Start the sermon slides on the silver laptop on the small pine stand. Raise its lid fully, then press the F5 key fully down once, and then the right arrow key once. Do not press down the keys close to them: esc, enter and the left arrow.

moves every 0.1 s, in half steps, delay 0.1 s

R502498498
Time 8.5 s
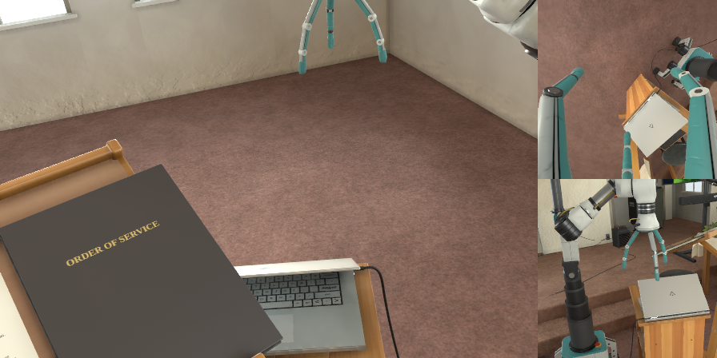C530 R527589530500600500507500400175t500404700i583548700m417548700e524505438

Rt500512505i495498503m505497503
Rt500556515i474488510m524486510
Rt500601509i444473514m554468514
R503496496t500628484i434468510m563462511
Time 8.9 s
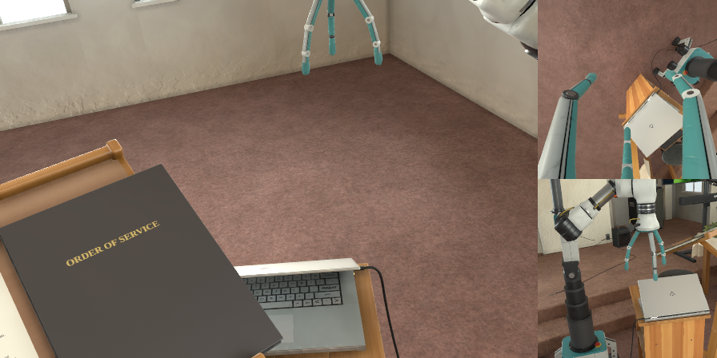C530 R527590530500600500507500400129t500444712i566540707m432539707e524505438

Rt500610462i442471502m555467502
Rm531482498
Rt500520486i493497500m510494499
Rt500500499i500500499m501500499
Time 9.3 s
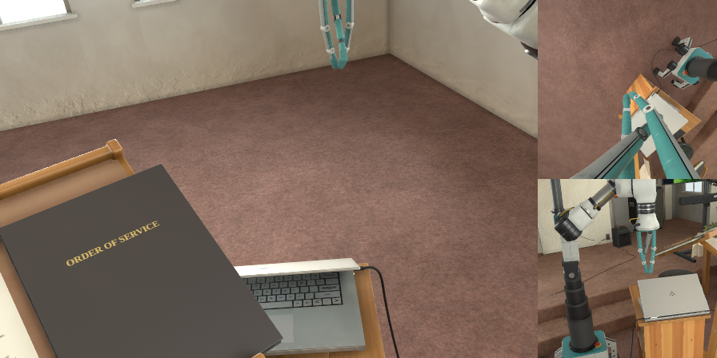C530 R527589530500600500507500400046t500573678i502508713m494501713e524505438

Rt500483511i502498489m505499490
Rt500454520i504497464m498503464
Rt500438518i510499442m496505443
Ri511500452m488510453
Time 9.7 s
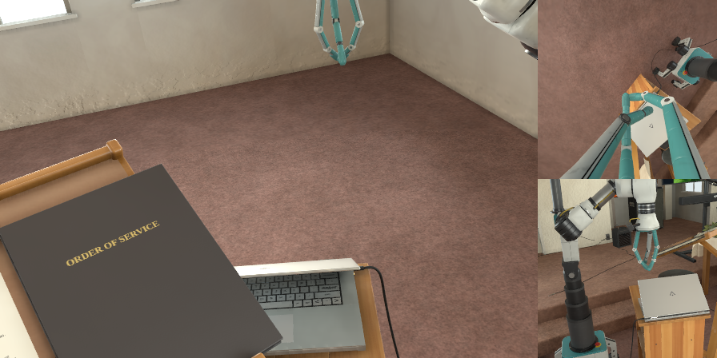C530 R527589530500600500507500400020t500539695i503507688m500497687e524505438

hold
Rt500489502i505504494m496506492
Rt500493500i502501494m496503494
hold
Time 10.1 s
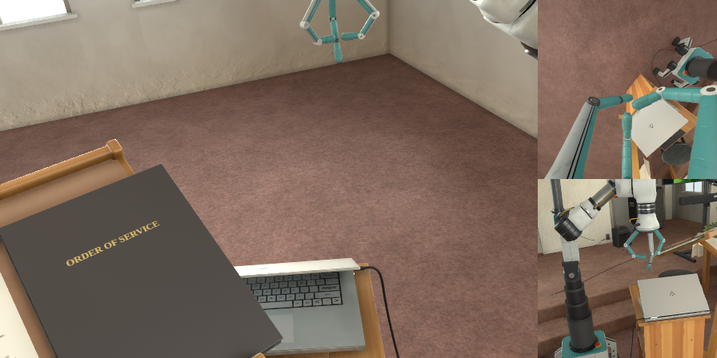C530 R527589530500600500507500400012t500506699i514508651m487507652e524505438

Ri499500496 B499501504
B496504514
Rm500500499 B491509529
B487514543
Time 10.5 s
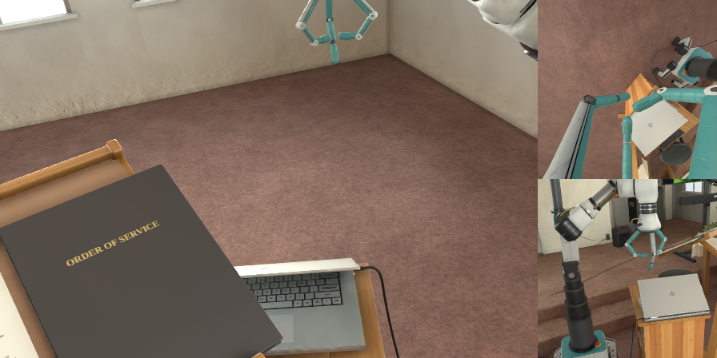C530 R524590528500600500509500400009t500500700i514508646m486508646e524505435

B483518555
B480520565
B478521572
B477522576
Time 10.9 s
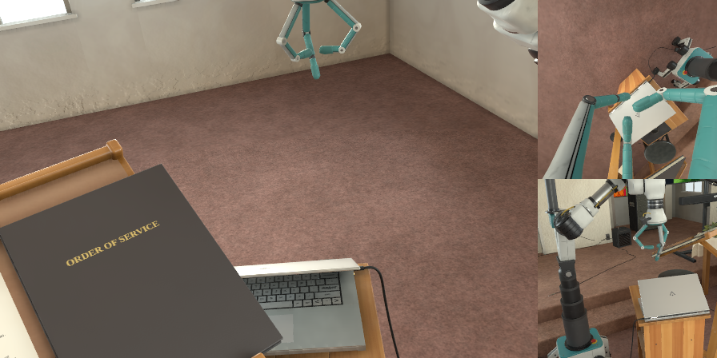C530 R511589503500600500526500403009t500500700i514508646m486508646e527505414

B476522577
B477521575
B479520569
B482518560
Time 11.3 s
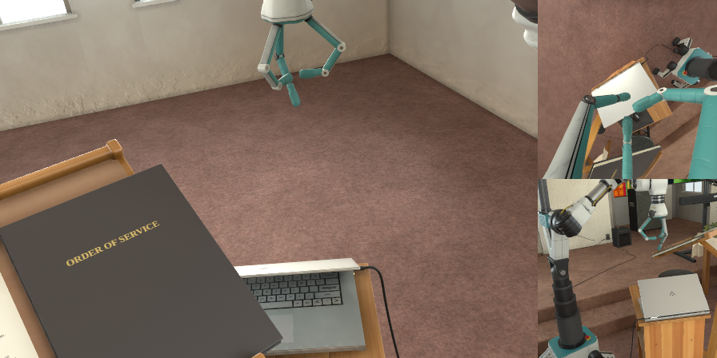C530 R501589470500600500546500411009t500500700i514508646m486508646e534505387

B485515549
B489511536
B493506521
hold
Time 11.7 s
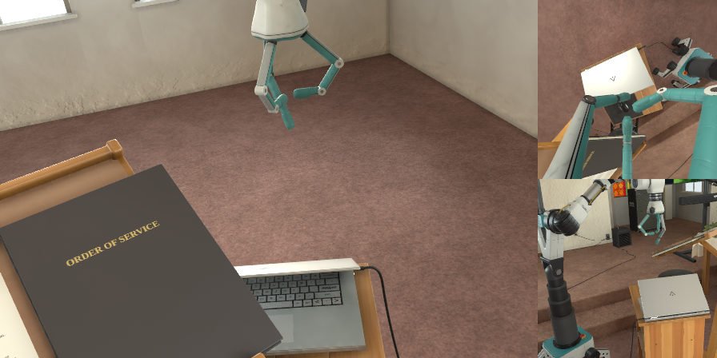C530 R498589449500600500557500418009t500500700i514508646m486508646e542505370

hold
hold
hold
hold
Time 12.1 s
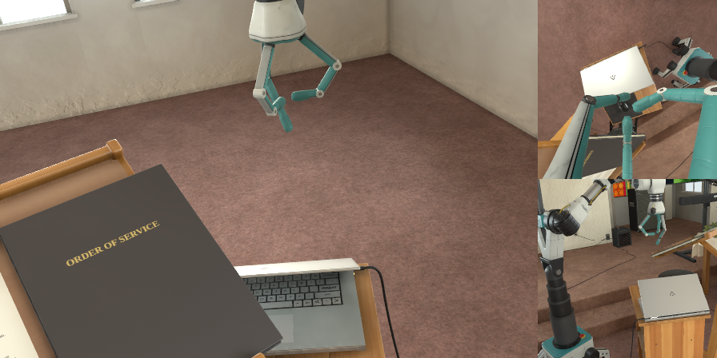C530 R497590449500600500558500418009t500500700i514508646m486508646e543505369

R509510484503490496500
R514528472506478493500
R518556451509458486500
R524572431514444482500
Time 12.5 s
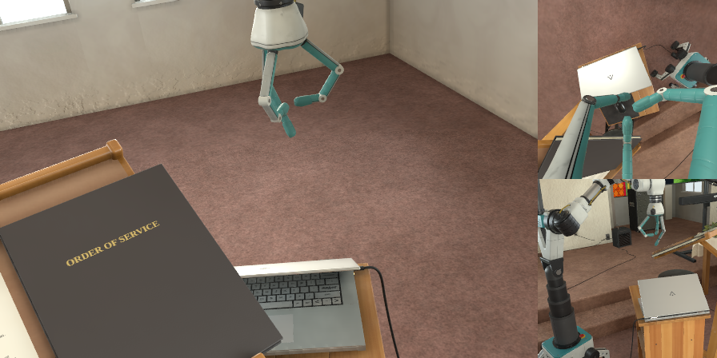C530 R498593447503600502563500423009t500500700i514508646m486508646e544506367

R526586420517434479500
R530594412517430477500
R532598413517428477500
R532600415517428477500e544554425
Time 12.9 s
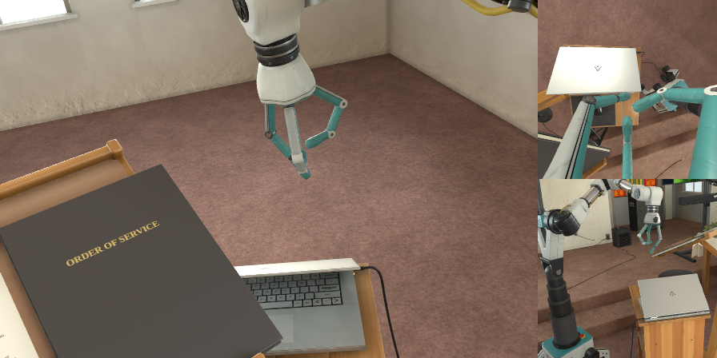C530 R503607434512598514587496452009t500500700i514508646m486508646e549513354

R532604421517428477500e546528446
R531608427517428475500e539500471
R531614437515428477500e524484493
R527614446515430477500e507482506
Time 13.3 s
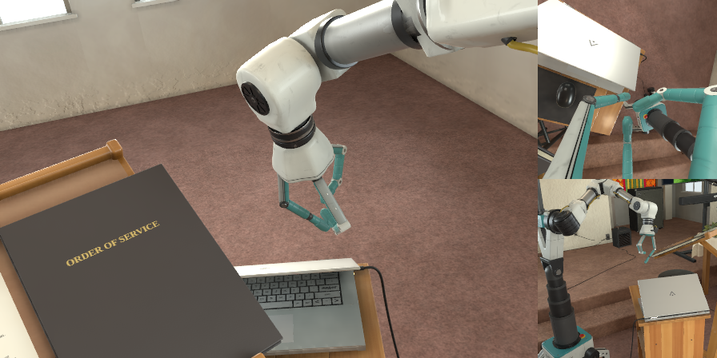C530 R508625422517594530598485490009t500500700i514508646m486508646e557519343

R524606462512436480500e488484518
R519592475511446484500e474490525
R515570489506464489500e468492528
R511550496503478495500e469502522
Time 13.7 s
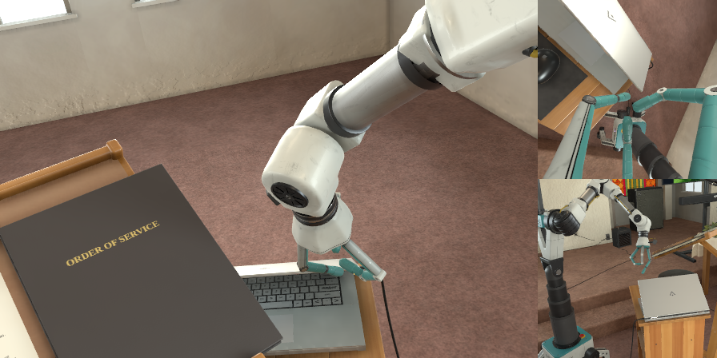C530 R511643417515589544593473524009t500500700i514508646m486508646e557517344

R508528500e479504514
R506512501e486506507
R504502501500500500500e491504504
hold
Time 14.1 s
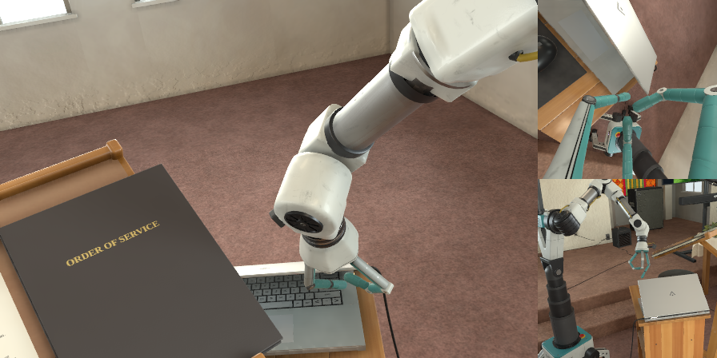C530 R512648417514588545591471530009t500500700i514508646m486508646e554517347

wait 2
R504496499
hold
R506494499
R506494499
hold
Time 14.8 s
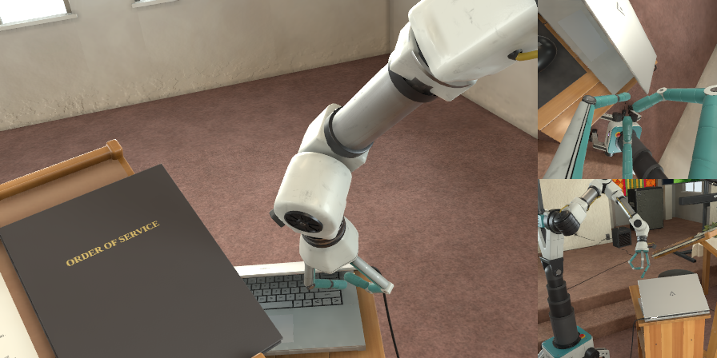C530 R512648417514588545591471529009t500500700i514508646m486508646e554517347

hold
hold
R500508512
R498518528
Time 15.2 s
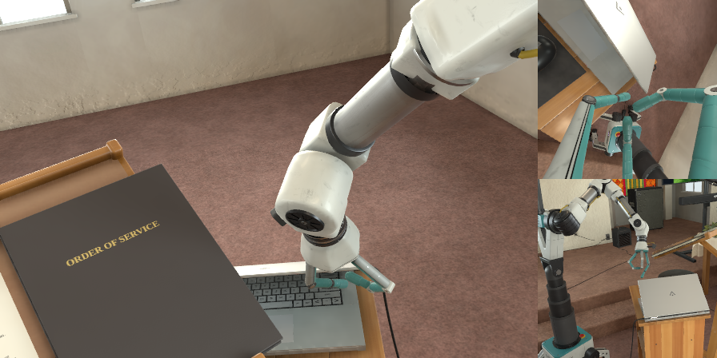C530 R513648417514588545591471529009t500500700i514508646m486508646e554516347

R496528542
R495528546
R498514542
R501496535
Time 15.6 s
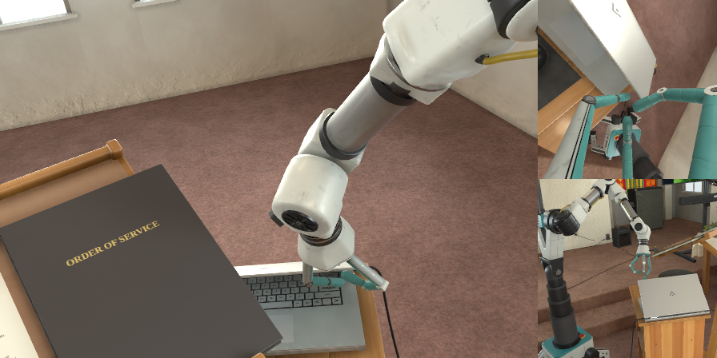C530 R512652423514588545591470529009t500500700i514508646m486508646e548518351

R504476531501504504500
R503458533503510507500
R504438550504522511500
R504418570505532515500
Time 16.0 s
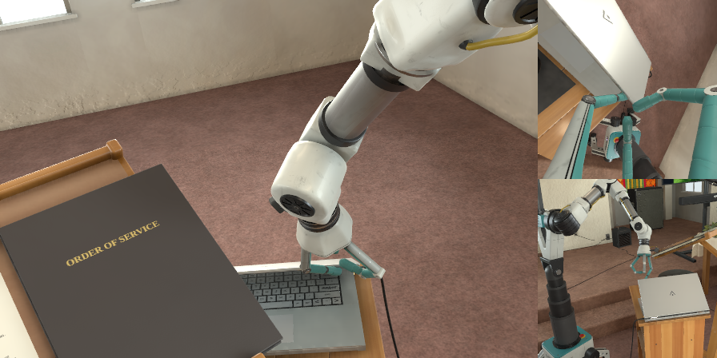C530 R512649429514588545592472526010t500499700i514508646m486508646e546516355

R504410589504538519500
R506410603506542522500t500502499
R506420613506544522500
R506430620506544522500
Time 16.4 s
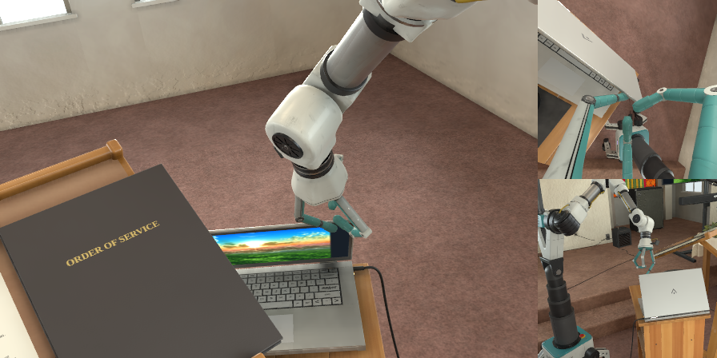C530 R512635444514589544598482505010t500499700i514508646m486508646e547509359

R508444624506542522500t500503499
R509456628508542522500
R510472633508542520500
R508486634508542520500
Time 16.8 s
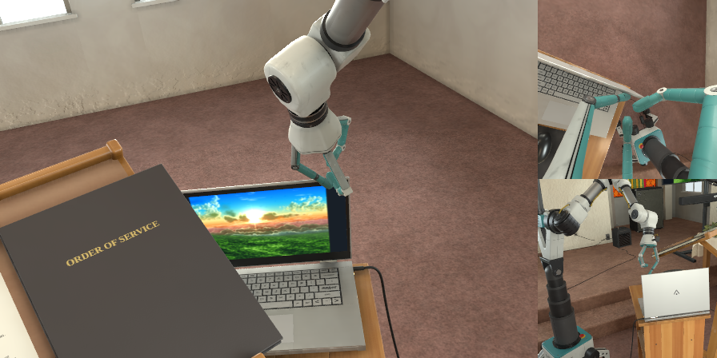C530 R513626464514589543598495480009t500501699i514508646m486508646e543504370

R508502634506542520500
R508514634506542522500
R508528632508542522500t500499501
R509540626508542520500
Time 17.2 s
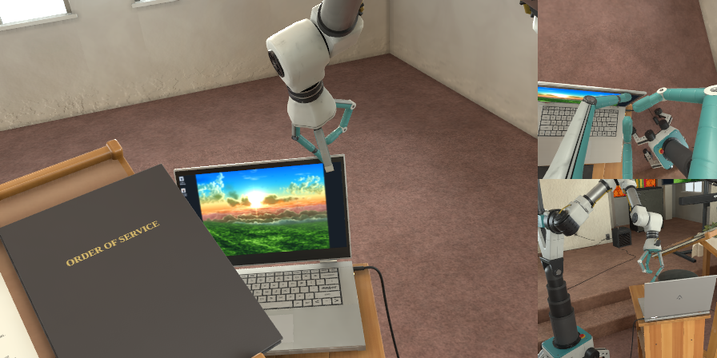C530 R513627487514590542590506456010t500503699i514508646m486508646e534505387

R508546610507538518500t500497501
R508548593505532517500
R506542571505526515500t500497501
R506534550504520511500
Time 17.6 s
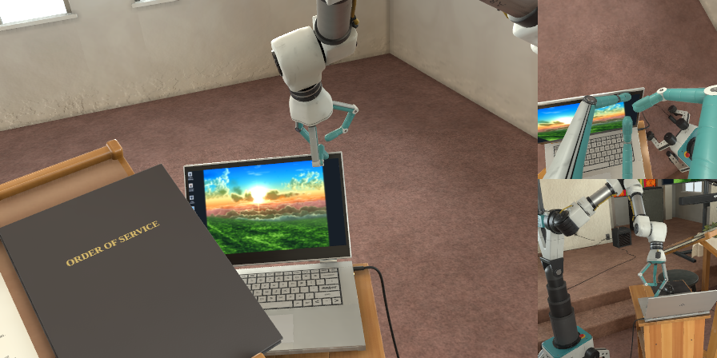C530 R514635505515590542577516438010t500501699i514508646m486508646e526511404

R504522531505512507500
R503514517503508505500t500498501
R504506509
hold
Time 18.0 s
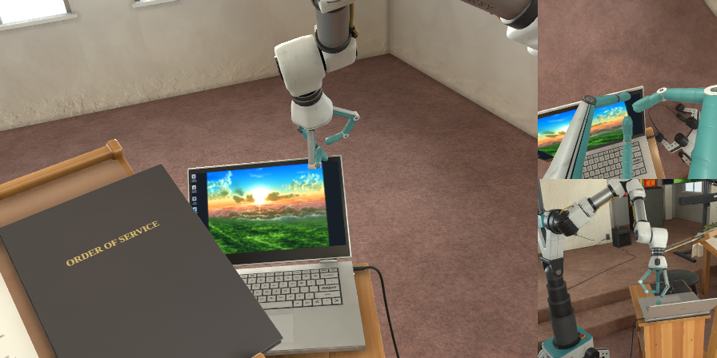C530 R514639511514590542571521432009t500500700i514508646m486508646e524514412

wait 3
Rt500499500
R500498498
hold
R500500500
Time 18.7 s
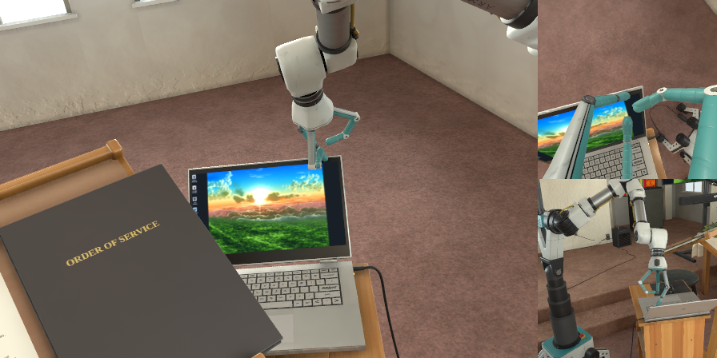C530 R515640511514590542570521432009t500499700i514508646m486508646e524514412

Rt500501500
hold
Rt500501500
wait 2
R506500501
R507502504t500499500
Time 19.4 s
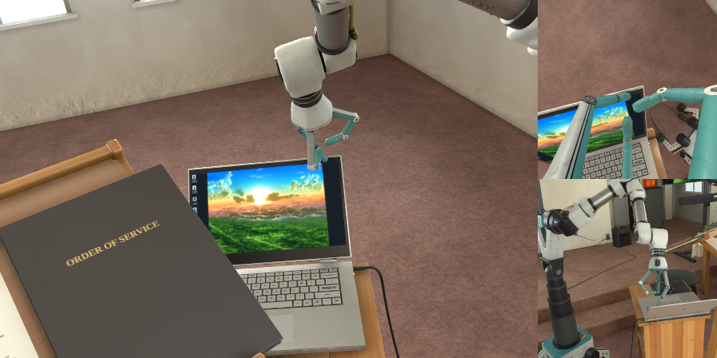C530 R514640512514590542570521432009t500501700i514508646m486508646e523514412

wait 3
Rt500497501
hold
hold
R493492482497504505500t500497501
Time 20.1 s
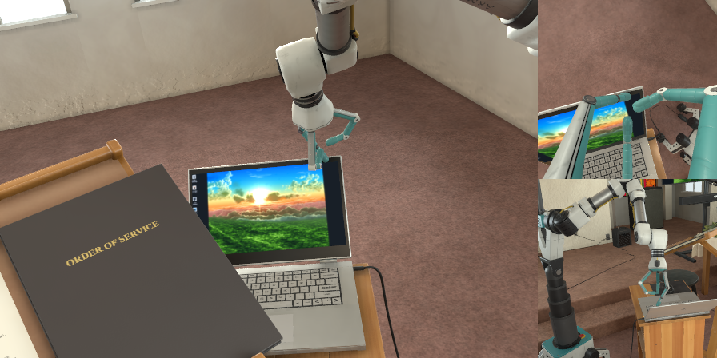C530 R515640512514590542570521432009t500501699i514508646m486508646e523514413

R481490462496508509500
R454498434495514515500
R434512415496520520500t500501500
R417530408496524522500e484542440
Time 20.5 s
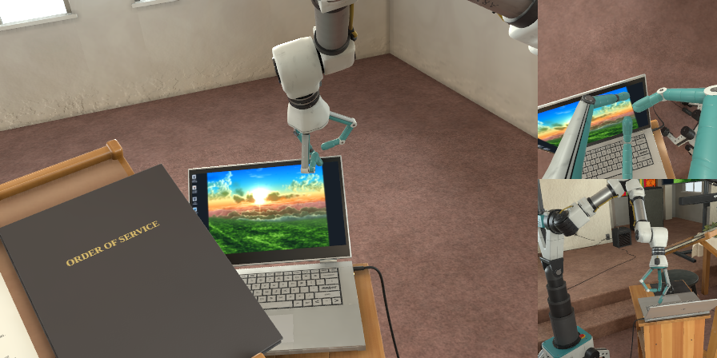C530 R510640505511591540565523428010t500498700i514508646m486508646e524513410

R412544409493524523500e480550447
R412554413493524523500e479552461
R411560415493524523500
R412566419493524523500
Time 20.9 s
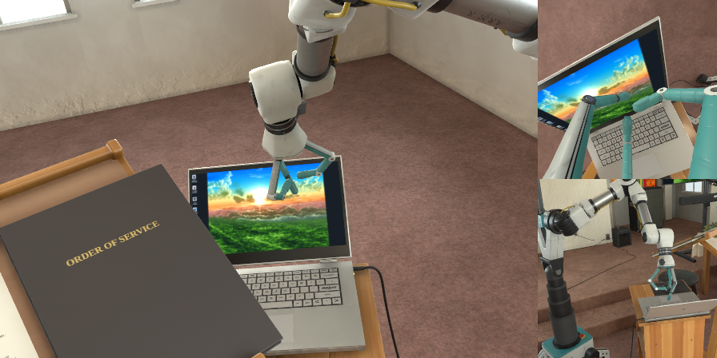C530 R494648489505593536551529419009t500500700i514508646m486508646e522519400

R414570421493524525500
R417578426493524525500
R422584431493524525500
R434588442494520519500
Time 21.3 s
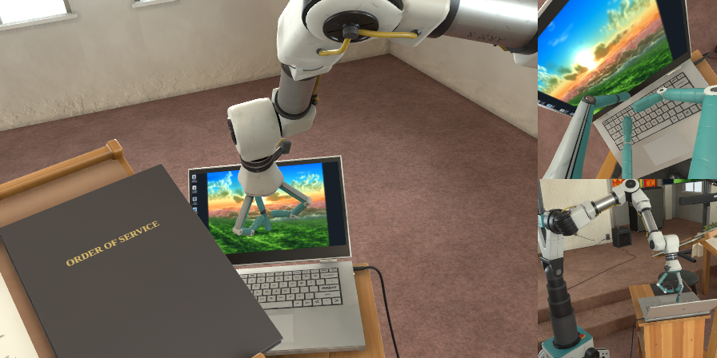C530 R479661476497595532535531412009t500500700i514508646m486508646e519527395

R448584455495514515500
R469568471
R485550485499504506500
R495526493
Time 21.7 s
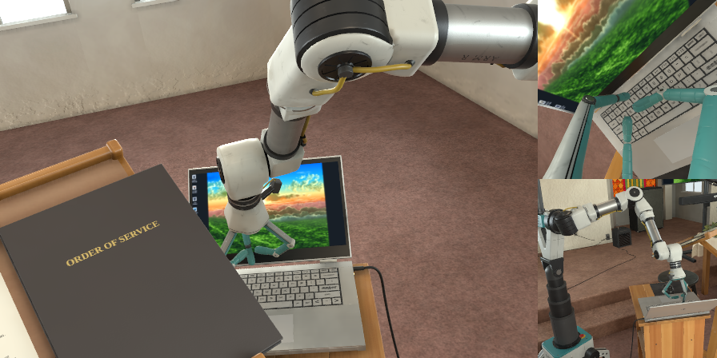C530 R470675469493595530525531408009t500500700i514508646m486508646e516538395

hold
R502500498
hold
hold
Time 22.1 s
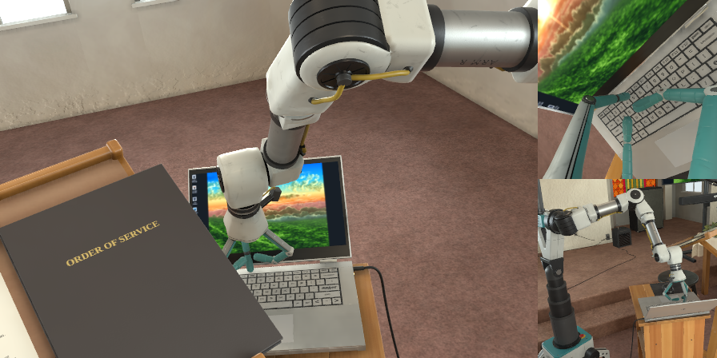C530 R469677468492595531524532408009t500500700i514508646m486508646e515540396

hold
R506506501
R505516503
R505522503500500498500
R504520501
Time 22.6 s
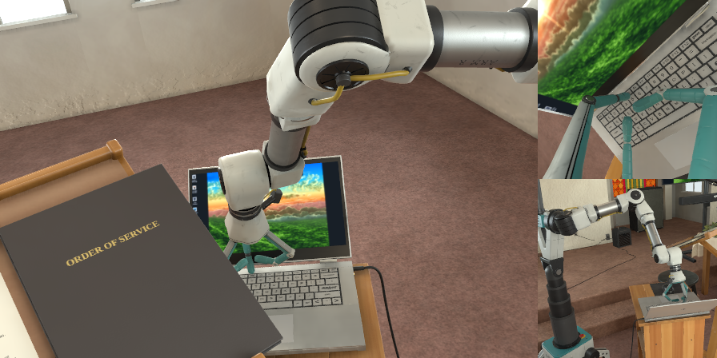C530 R469679469492595530524532408009t500500700i514508646m486508646e515541397

R504512499
R502504498
R502490498
R507478497t500501500
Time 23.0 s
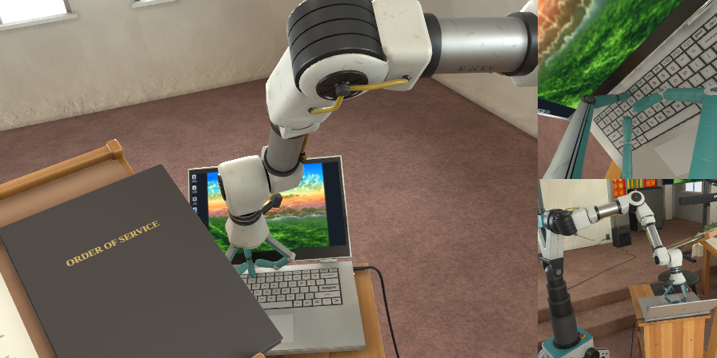C530 R469681469493595531525532408009t500499700i514508646m486508646e515544396

R525466487
R548462473
R578468457e519452469
R599474445e528482412
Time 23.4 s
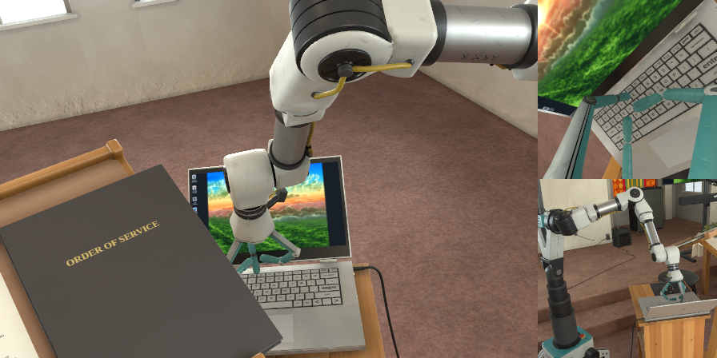C530 R474677466493595530524531408009t500500700i514508646m486508646e516538396

R612484439e538532353
R617488438e547574328
R617496438502500500500e557590338
R612500441e562582364
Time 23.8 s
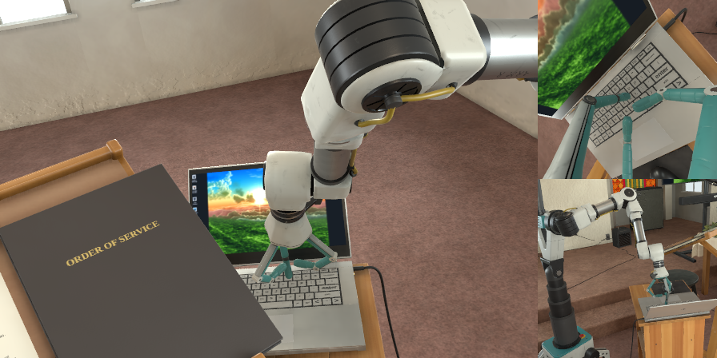C530 R491674456492595530525531408009t500500700i514508646m486508646e522539375

R603508445
R585514454
R562516466
R543516478
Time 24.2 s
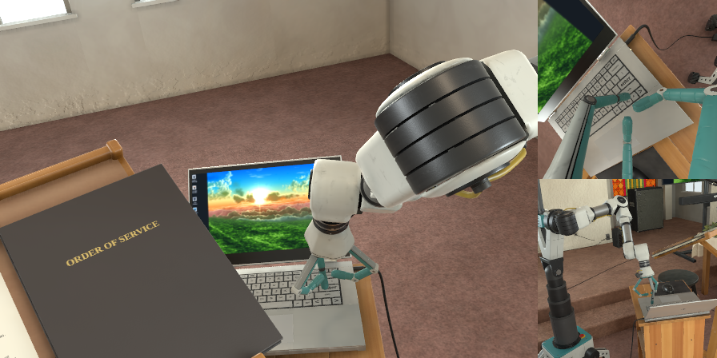C530 R508676447492595531525532408009t500500700i514508646m486508646e533551354

R525510489
hold
hold
hold
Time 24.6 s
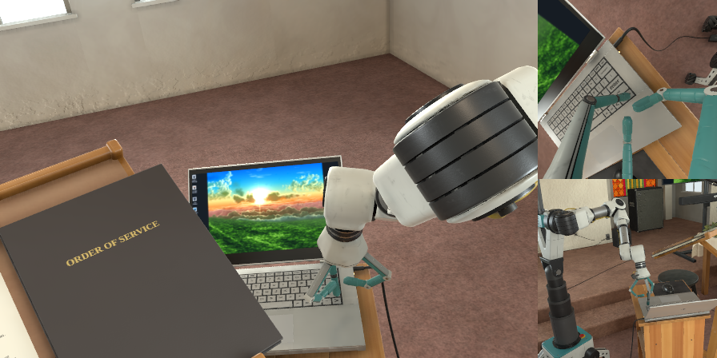C530 R511678445492595531525532408009t500500700i514508646m486508646e536555349

R502506498
R503516496
R505520497
R502518498
R502512498e495512505
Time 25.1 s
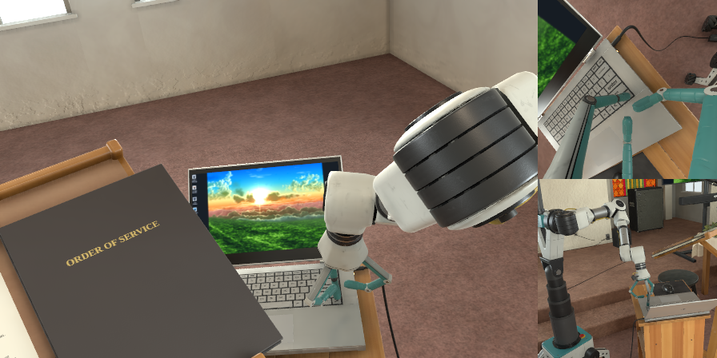C530 R512680444493595531525532408009t500500700i514508646m486508646e536557349

Re495504505
R504492499
R504476501
R502452500e499456504
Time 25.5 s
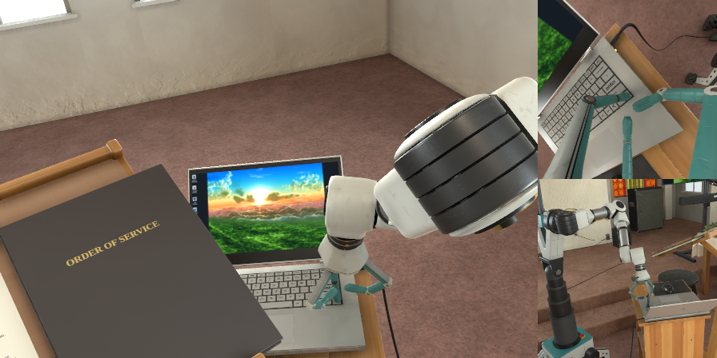C530 R512681444492595531524532408009t500500700i514508646m486508646e536558349

R502426500e500426508
R502402498
R502386498e513378515
R502380498e520368520
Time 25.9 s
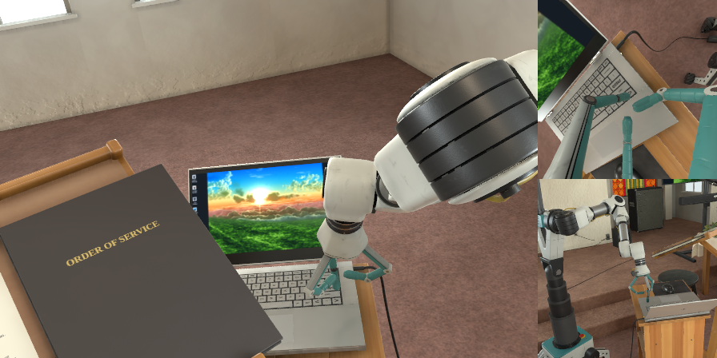C530 R511671444492595531525532408009t500500700i514508646m486508646e537548349

R502384498e525370526
R504400501e525390528
R504422501e522416525
R504452501e513448517
